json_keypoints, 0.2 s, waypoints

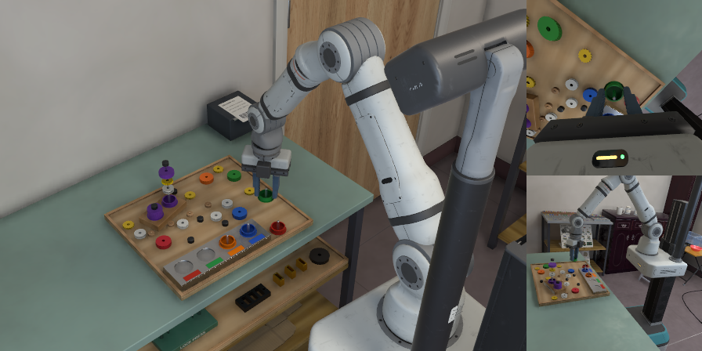R 572 4 77, 0 0 -100, -72 -70 0, 34. Base. Camera -476 750 1161, 64 -45 -63, -57 -82 0
{"arm": {"points": [571.6, 4.7, 196.5, 591.3, 22.8, 76.5, 552.8, -14.4, 76.5]}, "base": [0.0, 0.0, 0.000]}

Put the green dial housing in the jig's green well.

{"arm": {"points": [548.8, 84.0, 207.0, 560.4, 105.1, 87.0, 537.5, 62.2, 87.1]}, "base": [-0.1, 0.0, 0.000]}
